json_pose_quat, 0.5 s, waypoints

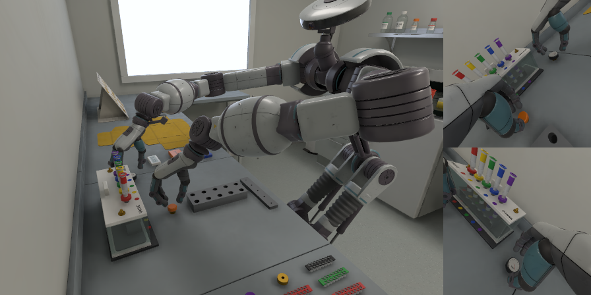R 901 73 60, 0 0 -100, 81 58 0, 52, tips 21 22 153, 33 94 154, 9 95 154. L 744 296 56, 0 0 -100, -100 0 0, 24, tips 21 -36 153, 33 -80 154, 9 -81 155. Base. Camera 704 1020 544, -15 -90 -40, -99 16 1
{"right": {"position": [0.901, 0.073, 0.060], "rotation": [0.000, -0.458, -0.889, 0.001], "gripper": 0.052, "thumb": [0.021, 0.022, 0.153], "index": [0.033, 0.094, 0.154], "middle": [0.009, 0.095, 0.154]}, "left": {"position": [0.744, 0.296, 0.056], "rotation": [0.003, -0.708, 0.706, 0.000], "gripper": 0.024, "thumb": [0.021, -0.036, 0.153], "index": [0.033, -0.080, 0.154], "middle": [0.009, -0.081, 0.155]}, "base": [0.000, 0.000, 0.000]}

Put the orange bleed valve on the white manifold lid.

{"right": {"position": [0.901, 0.072, 0.060], "rotation": [0.001, -0.462, -0.887, -0.001], "index": [0.033, 0.094, 0.155], "middle": [0.009, 0.094, 0.154]}, "left": {"position": [0.745, 0.295, 0.027], "rotation": [-0.003, -0.708, 0.706, 0.001], "gripper": 0.041, "thumb": [0.021, -0.026, 0.153], "index": [0.033, -0.088, 0.154], "middle": [0.009, -0.089, 0.155]}, "base": [-0.001, 0.000, 0.000]}
